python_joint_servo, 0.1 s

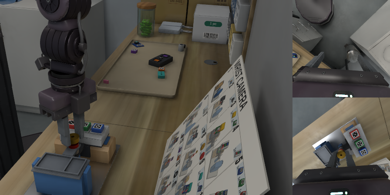R joints 87 128 -118 74 -61 10 103, 3 -705 856, 0 0 -100, 91 41 0, 27. L joints -30 116 12 108 -63 15 121, 410 421 976, 0 0 -100, 0 100 0, 110. Torso joints 770. Base. Camera -131 -1259 1251, 43 77 -47, 88 -48 3
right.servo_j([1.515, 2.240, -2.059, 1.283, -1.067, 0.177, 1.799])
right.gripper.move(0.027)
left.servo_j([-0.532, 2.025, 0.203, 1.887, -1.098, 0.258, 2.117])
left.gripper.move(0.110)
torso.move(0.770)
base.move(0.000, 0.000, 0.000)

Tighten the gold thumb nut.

right.servo_j([1.617, 2.270, -2.040, 1.253, -1.144, 0.109, 2.194])
right.gripper.move(0.000)
left.servo_j([-0.533, 2.026, 0.204, 1.886, -1.097, 0.258, 2.117])
